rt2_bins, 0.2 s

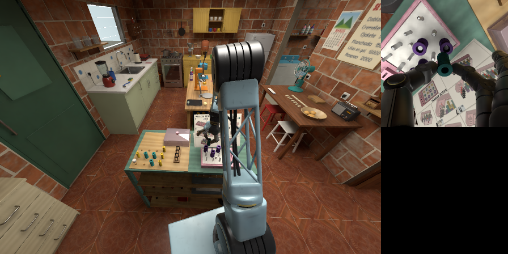R 644 -144 1050, 8 4 -100, 88 46 9, 24, tips 0 -25 176, 30 95 176, 0 23 177, -30 103 174. Base. Head -15 41. Camera 21 180 1765, 73 -20 -65, -27 -96 0

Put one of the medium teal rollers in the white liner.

0 122 111 126 128 128 128 240 128 128 128 128 128 128 128 128 128 128 128 128 128 128 128 128 128
